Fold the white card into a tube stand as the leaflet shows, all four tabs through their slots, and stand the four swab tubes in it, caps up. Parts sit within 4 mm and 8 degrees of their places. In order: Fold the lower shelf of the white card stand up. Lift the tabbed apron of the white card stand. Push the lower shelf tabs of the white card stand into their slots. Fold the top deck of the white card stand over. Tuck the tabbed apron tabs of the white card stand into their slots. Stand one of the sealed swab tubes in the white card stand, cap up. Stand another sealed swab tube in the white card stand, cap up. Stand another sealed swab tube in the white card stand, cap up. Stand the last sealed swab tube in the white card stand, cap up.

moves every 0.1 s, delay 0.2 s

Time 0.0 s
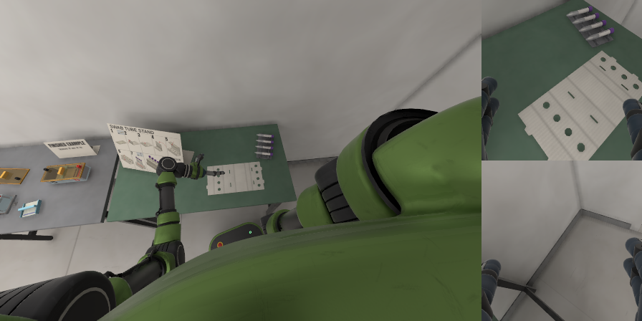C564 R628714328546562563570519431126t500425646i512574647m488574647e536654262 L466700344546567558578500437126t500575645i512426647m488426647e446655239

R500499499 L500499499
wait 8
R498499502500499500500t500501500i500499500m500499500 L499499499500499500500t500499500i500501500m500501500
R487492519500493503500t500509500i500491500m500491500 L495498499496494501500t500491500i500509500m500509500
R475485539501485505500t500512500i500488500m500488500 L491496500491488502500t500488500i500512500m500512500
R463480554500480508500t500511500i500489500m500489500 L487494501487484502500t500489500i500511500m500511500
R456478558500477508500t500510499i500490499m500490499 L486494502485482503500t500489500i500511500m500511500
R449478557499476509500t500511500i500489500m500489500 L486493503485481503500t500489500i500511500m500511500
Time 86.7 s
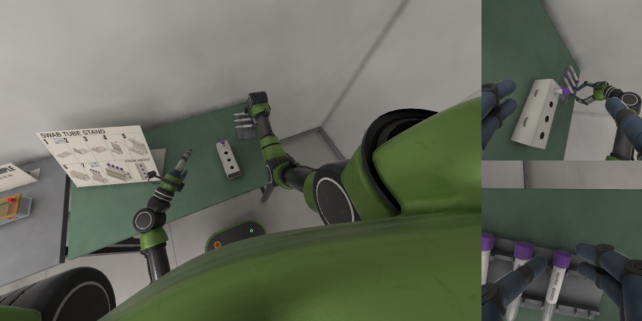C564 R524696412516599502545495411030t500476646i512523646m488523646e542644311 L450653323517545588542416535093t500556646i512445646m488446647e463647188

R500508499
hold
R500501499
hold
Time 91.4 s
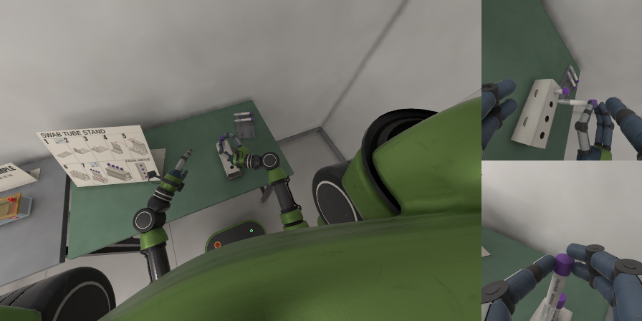C564 R485657354434500575570463561012t500486645i512514646m488517647e559652241 L450653324517545588542416535093t500556646i512445646m488446647e463647188

Rt500501500
R501501500499500500500i500501500
R503503499497500500500m500498499
R505506498494501499500
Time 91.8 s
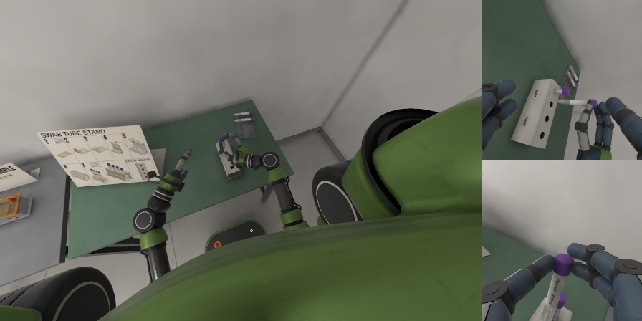C564 R485657355434500575570463562013t500485646i512515646m488517647e559652241 L450653324517545588542416535093t500556646i512445646m488446647e463647188

R505511498t500501499
R503516498
R501524499499500500500
R500530499t500503499i500499500m500496499
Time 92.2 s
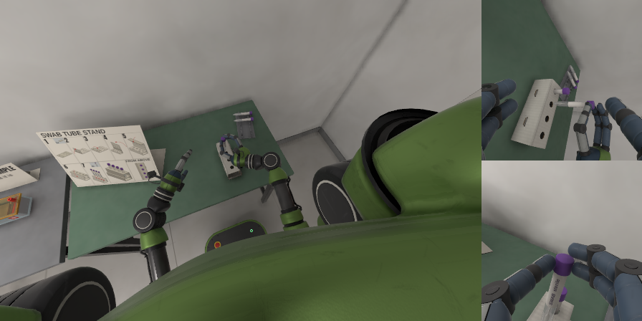C564 R486659354434504575570466563014t500485646i512515646m488517647e559652241 L450653324517545588542416535093t500556646i512445646m488446647e463647188

R500536500t500505498i500497499m500494498
R500537500
R501533500
R501526499t500504499
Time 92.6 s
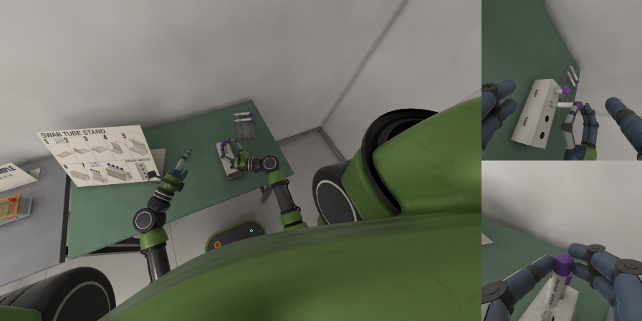C564 R486668354434505575570466563013t500485645i512515646m488517647e559652241 L450653324517545588542416535093t500556646i512445646m488446647e463647188

R500516499m500494498
R500507499
hold
Rt500503499m500495498
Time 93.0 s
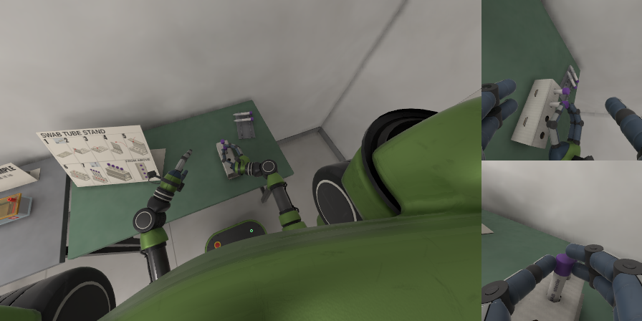C564 R486678354434505575570466563011t500486645i512513645m488517647e558652242 L450653324517545588542416535093t500556646i512445646m488446647e463647188

Ri500501500
Rt500502500m500495499
Rt500501500m500498500
R500498500t500501500i500499500m500499500
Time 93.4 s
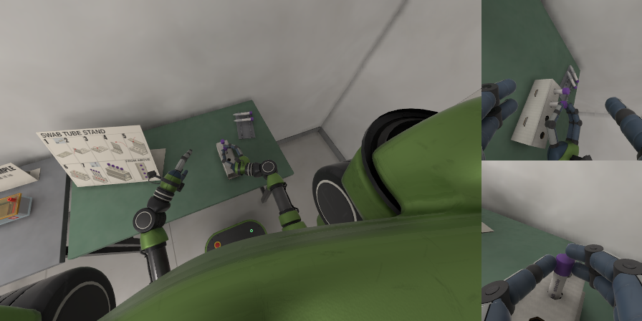C564 R486678354434505575570466563012t500486645i512513645m488517646e558652242 L450653324517545588542416535093t500556646i512445646m488446647e463647188

R501496499t500499500i500501500m500501500
R501494498t500497499i500503500m500503499
R506487495499501500500t500496499i500505500m500504499
R514478492497503501500t500492500i500507501m500506500
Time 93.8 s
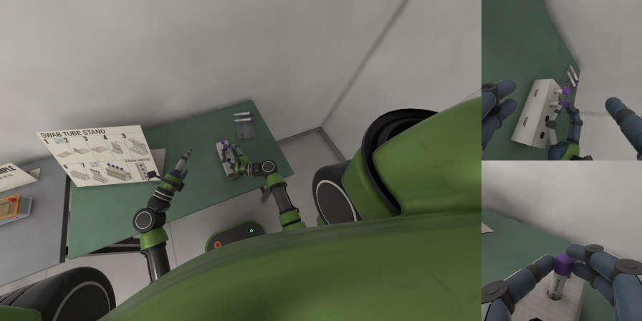C564 R486678354434505575570466563014t500485646i512513646m488518647e559652242 L450653324517545588542416535093t500556646i512445646m488446647e463647188

R520473499493508503500i500506501m500503501
R522474516487516506500i500505501
R521479532482522507500
R519482543478525508500t500499500i500502500m500500499
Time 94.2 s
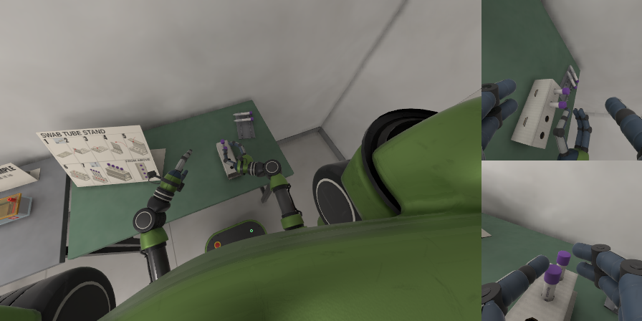C564 R491671353438508578574471561027t500478645i512520646m488523647e559651238 L450653324517545588542416535093t500556646i512445646m488446647e463647188

R519483547477527509500
R519483547477527509500
R519485546477527509500
R518488545478527509500
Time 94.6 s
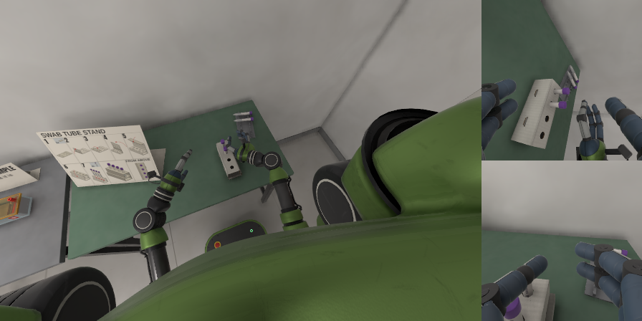C564 R498666367461524589590491543029t500476645i512522646m488523646e558652241 L450653324517545588542416535093t500556646i512445646m488446647e463647188

R517494544477528509500
R516499542477528509500
R516504540477528510500
R515510538477528510500
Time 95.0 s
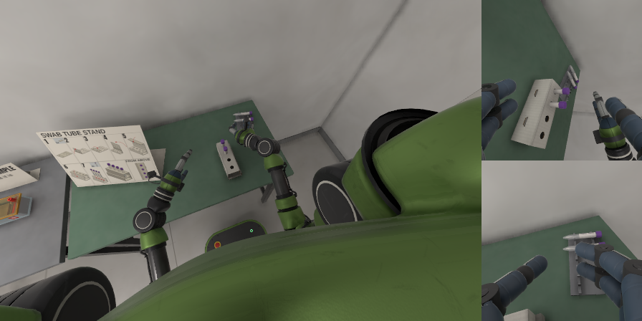C564 R504663383485545588599507513029t500476645i512522646m488523646e556655253 L450653324517545588542416535093t500556646i512445646m488446647e463647188

R515514536477528509500
R514519535477527509500
R514522534477527509500
R513524534477527509500
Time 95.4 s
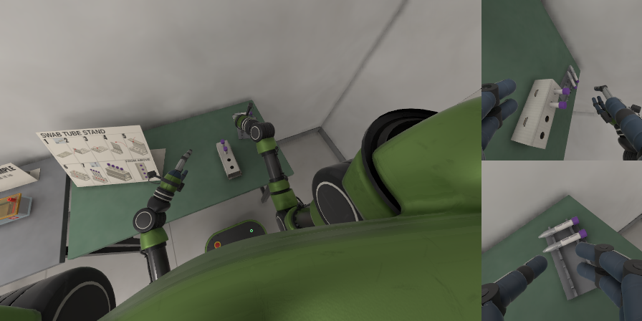C564 R510667395505566575596516479029t500476645i512522646m488523646e551656269 L450653324517545588542416535093t500556646i512445646m488446647e463647188

R513524533477527509500
R514524533477527509500
R514524533477527509500
R514524534477527508500
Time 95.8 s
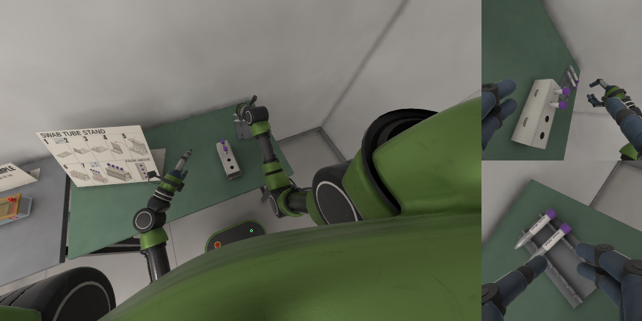C564 R514676406517584551583516447029t500476645i512522646m488523646e545653286 L450653324517545588542416535093t500556646i512445646m488446647e463647188

R514525534478527508500
R514525534478527508500
R513527529481524508500
R510529521486517506500
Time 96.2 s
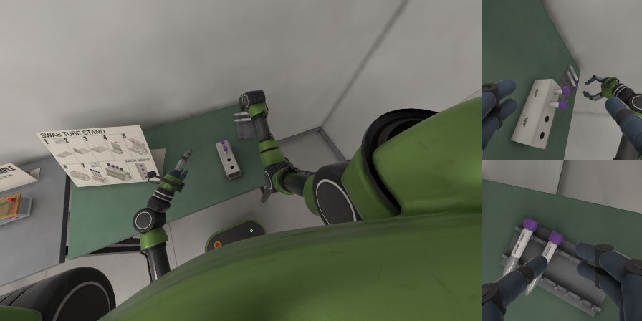C564 R519685417520596521562505421029t500476645i512522646m488523646e541646306 L450653324517545588542416535093t500556646i512445646m488446647e463647188

R506526510492510504500
R503516503
hold
R500501499
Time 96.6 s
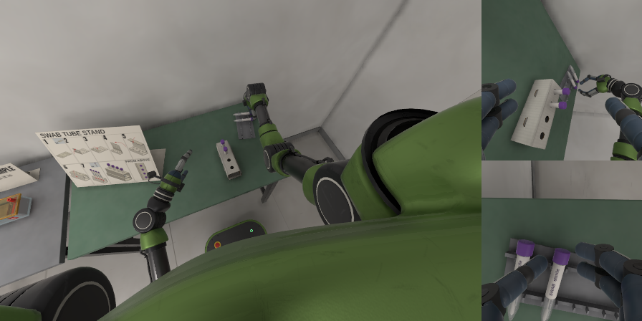C564 R522695423516599502545495411029t500476645i512522646m488523646e540637321 L450653323517545588542416535093t500556646i512445646m488446647e463647187

R500500499
hold
R500501499
R500506499
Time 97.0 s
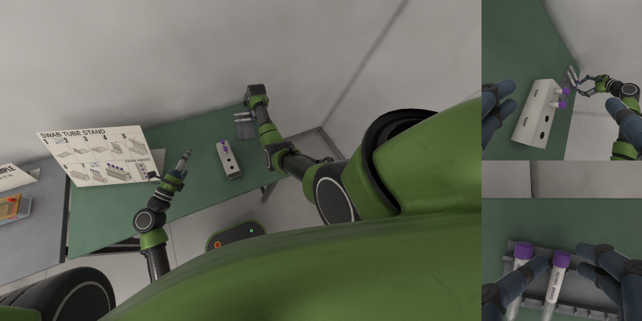C564 R522696424515599502545495411029t500476645i512522646m488523646e540636322 L450653323517545588542416535093t500556646i512445646m488446647e463647188

R500513499
R499515499
R499513499
hold
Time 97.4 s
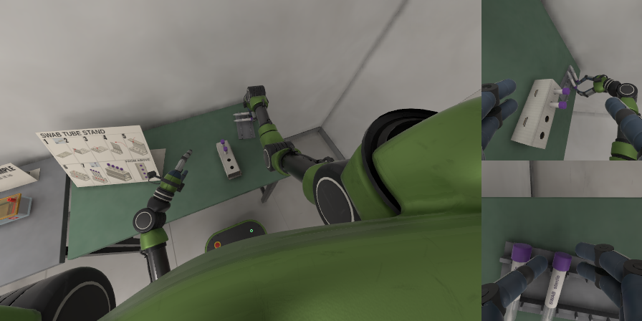C564 R522698424515599502545495411029t500476645i512522646m488523646e540636322 L450653323517545588542416535093t500556646i512445646m488446647e463647187

R500503499
hold
hold
hold
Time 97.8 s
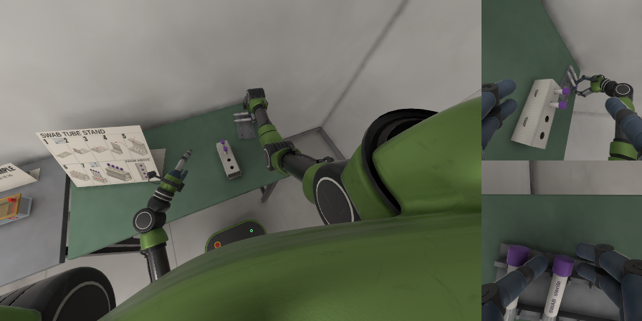C564 R522701424515599502545495411029t500476645i512522646m488523646e540636323 L450653323517545588542416535093t500556646i512445646m488446647e463647187

R500500499t500505500i500496500m500496500
R500501499
R500500499t500505500i500496500
R500497499t500505500i500495500m500496500
R500491499m500496500
R500485499500500498500i500496500
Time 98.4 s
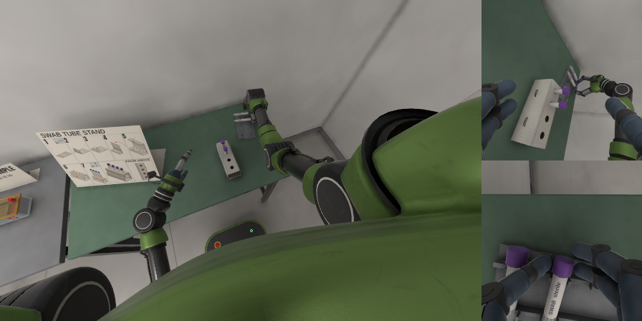C564 R522702424515599502545495411021t500481645i512519646m488519646e540636323 L450653323517545588542416535093t500556646i512445646m488446647e463647187

R498476499501500489500t500503499i500499500m500499500
R494468497503499479500t500508497i500495498m500495498
R490463491507495474500t500512495i500492497m500491497
R488462483511490475500t500509496i500494497
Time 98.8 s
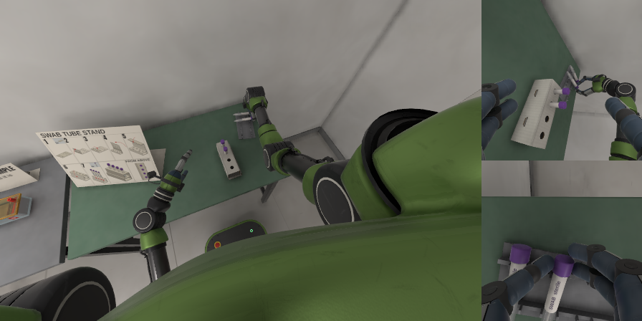C564 R522699424516599502545494411015t500484646i512515646m488517647e539636322 L450653323517545588542416535093t500556646i512445646m488446647e463647187

R487466474514483481500i500496499m500490497
R487469468516477487500t500505498i500499500
R488472463517473491500t500505499
R488473462518472492500t500504499i500501500
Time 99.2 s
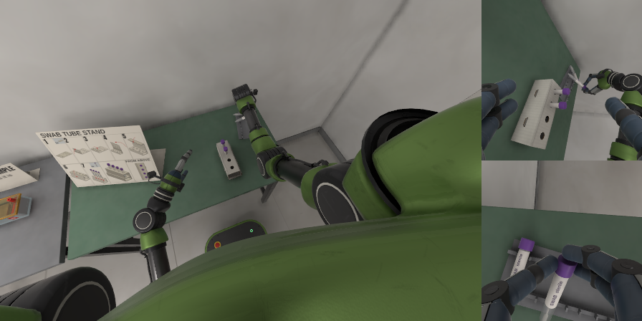C564 R519686420543589516551490414008t500488644i512509644m488518647e534640315 L450653323517545588542416535093t500556646i512445646m488446647e464647187

R488473462518471492500t500504499
R487474463518471492500t500504499i500501501m500492498
R488474463518471493500t500503499i500502501m500493498
R488474463518471493500
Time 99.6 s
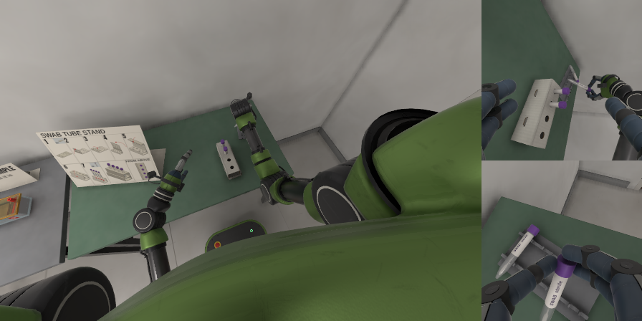C564 R515678410543580542572499430009t500487644i512509644m488518647e539651295 L450652323517545588542416535093t500556646i512445646m488446647e463647188

R488474463518471493500t500502500m500494498
R488475463518472493500t500501500i500502501
R488476462518472493500
R487478461518472493500m500495498
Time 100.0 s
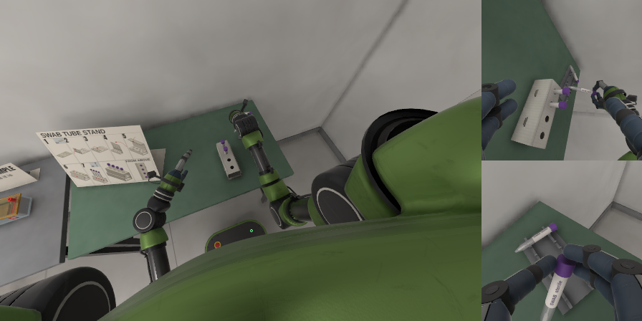C564 R510668398528564572592503462010t500486645i512510645m488518647e547655276 L450653324517545588542416535093t500556646i512445646m488446647e463647188

R487481459518471493500i500501500
R486483458518471493500t500501499i500501500
R485486456518471493500m500496499
R484488455518472493500t500502499
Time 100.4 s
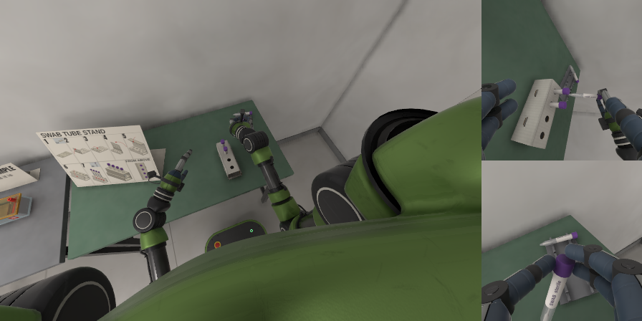C564 R506661387509548587599501489012t500485645i512512646m488517647e555655259 L450653324517545588542416535093t500556646i512445646m488446647e463647188

R484491453518472493500t500505498i500499499m500494498
R483493452518471493500t500507498i500497499m500493498
R482494451518471493500m500492497
R481495450518471493500
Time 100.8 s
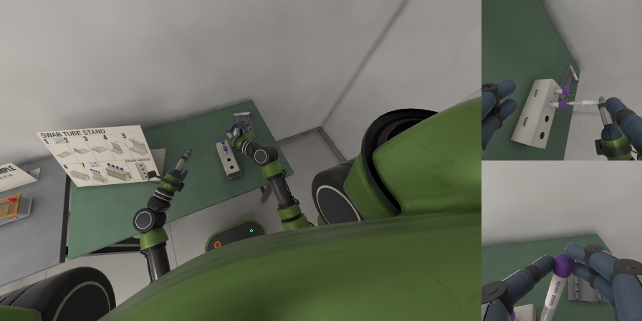C564 R500656371479528594596490525012t500485645i512512645m488517646e560653245 L450653324517545588542416535093t500556646i512445646m488446647e463647188

R481495450518471493500
R482497452517472493500t500504499m500493498
R486505463514478495500t500503499i500501500
R491514476509485497500m500494498
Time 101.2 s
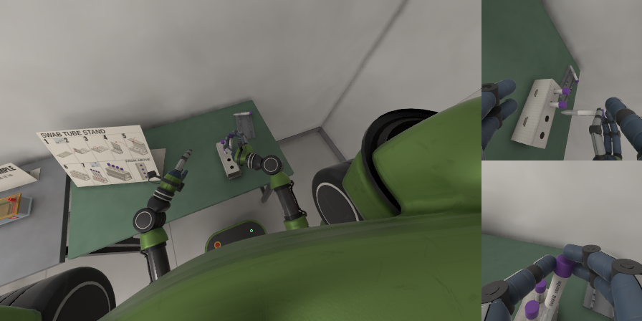C564 R493654355451513586583475550010t500486645i512510645m488517646e563649234 L450653324517545588542416535093t500556646i512445646m488446647e463647188

R495515488504492498500t500502499i500502501
hold
hold
Rt500503499
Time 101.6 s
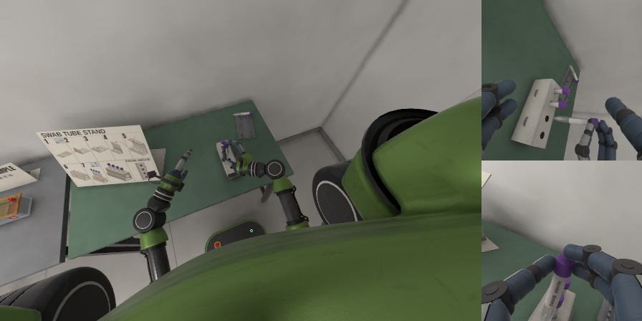C564 R489656345436505576570464561011t500486645i512510645m488517646e562648231 L450652324517545588542416535093t500556646i512445646m488446647e463647188

Rt500504499m500494498
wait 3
R500500501
hold
Rt500503499
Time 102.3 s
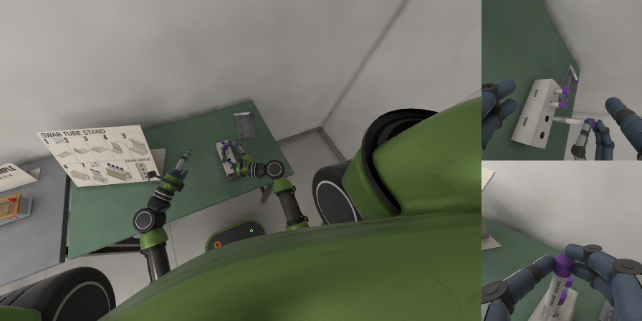C564 R489657344434505575569464563012t500486645i512511645m488517646e562648231 L450653324517545588542416535093t500556646i512445646m488446647e463647188

hold
hold
R502504500
R504508500499500500500t500502499
R504514500
